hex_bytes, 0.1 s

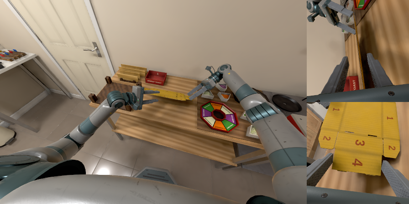R 267 547 504, -73 64 -23, 22 54 81, 118. L 20 484 443, 77 43 48, -14 84 -52, 45. Base. Camera 626, 0 77 63, 100 0 0

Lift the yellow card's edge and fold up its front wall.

8008008008008008001A482180186F800800800A5F800800800
